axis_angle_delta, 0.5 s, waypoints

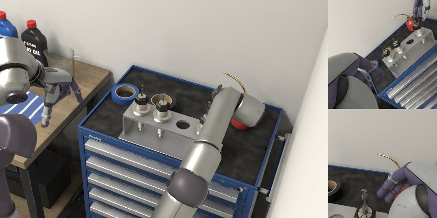R 652 -276 1163, 15 51 -85, 98 -17 7, 52, tips 16 17 137, 26 86 138, 6 86 138, -15 86 134. L 312 76 1317, 0 0 -100, -99 15 0, 72, tips 17 12 136, 28 -114 137, 5 -38 101, -11 -32 94. Camera -425 -456 2064, 73 25 -64, 36 -93 6

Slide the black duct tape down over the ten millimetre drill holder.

right position: -3.7 -2.2 1.8; rotation: -0.99 -0.04 0.15 6.3; gripper: 9.8; thumb: 0.0 -2.5 0.0; index: 0.3 2.5 0.0; middle: 0.0 2.5 0.0; ring: -0.2 2.4 -0.1
left position: 6.0 0.1 -2.6; rotation: -0.48 -0.30 -0.82 5.9; gripper: 4.3; thumb: 0.0 -1.9 0.1; index: -0.2 2.2 0.1; middle: 0.0 0.2 -0.2; ring: 0.0 0.2 -0.6
